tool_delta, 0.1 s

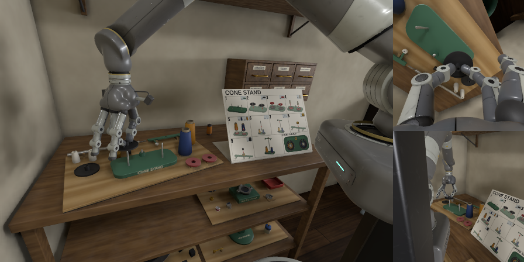R -216 263 549, 0 100 0, -31 0 -95, 11, tips 0 -19 175, 30 95 176, 0 15 178, -30 95 176. Base. Camera 1170, 2 38 93, 100 -5 0

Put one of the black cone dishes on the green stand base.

R500499508500500500489t500506498i500500500m500492496r500500500 B500500500
